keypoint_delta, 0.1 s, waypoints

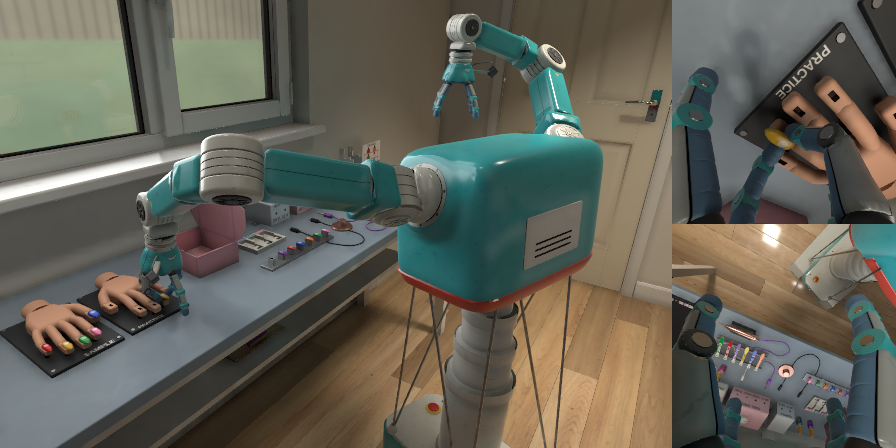R 333 188 1310, -1 100 0, -82 0 -57, 126, tips 0 -73 123, 72 0 123, 0 72 123, -72 0 123. L -373 520 870, -13 99 10, -59 0 -80, 6, tips 0 11 122, 75 0 122, 0 -9 120, -76 0 122. Base. Camera 560, 0 37 93, 100 0 0

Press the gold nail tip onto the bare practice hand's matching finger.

R496500501501499499501500498 L499517500509500500502500490t500479487i501500500m500525485r500500499 B500500499
